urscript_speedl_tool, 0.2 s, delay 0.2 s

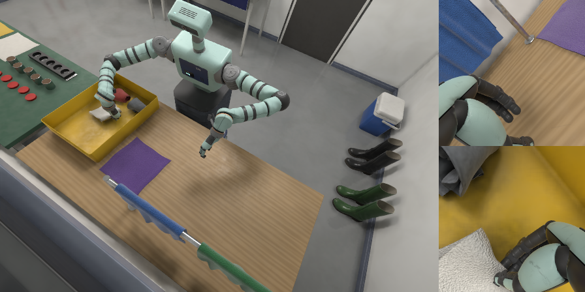R -540 989 783, -59 71 37, 61 70 -38, 3, tips 14 30 104, 17 46 104, 4 46 104. L 21 859 489, 0 100 0, 61 0 79, 29, tips 12 -19 104, 18 -60 105, 3 -60 105. Base. Camera 1832, 8 85 52, 100 -10 0

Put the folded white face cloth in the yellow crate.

speedl(in_tool([-0.003, 0.044, -0.038, -0.24, 0.00, 0.01]), a=5) # right
rq_move(255) # right
set_thumb([0.000, 0.000, 0.000]) # right
set_index([0.000, 0.000, 0.000]) # right
set_middle([0.000, 0.000, 0.000]) # right
speedl(in_tool([0.000, 0.000, 0.000, 0.00, 0.00, 0.00]), a=5) # left
rq_move(162) # left
set_thumb([0.000, 0.000, 0.000]) # left
set_index([0.000, 0.000, 0.000]) # left
set_middle([0.000, 0.000, 0.000]) # left
set_base([0.000, 0.000, 0.00])
